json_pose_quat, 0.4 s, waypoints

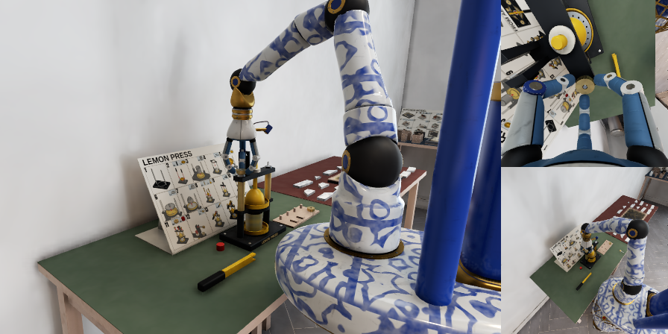R 434 -194 243, 1 0 -100, -35 94 -1, 34, tips 0 -25 146, 22 12 147, -22 12 146. Base. Camera 24 691 493, 38 -89 -24, -92 -40 2
{"arm": {"position": [0.434, -0.194, 0.243], "rotation": [0.004, -0.178, 0.984, -0.002], "gripper": 0.034, "thumb": [0.000, -0.025, 0.146], "index": [0.022, 0.012, 0.147], "middle": [-0.022, 0.012, 0.146]}, "base": [0.000, 0.000, 0.000]}

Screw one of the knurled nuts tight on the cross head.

{"arm": {"position": [0.434, -0.194, 0.242], "rotation": [0.004, -0.180, 0.984, -0.001], "gripper": 0.025, "thumb": [0.000, -0.020, 0.146], "index": [0.018, 0.010, 0.147], "middle": [-0.018, 0.010, 0.146]}}
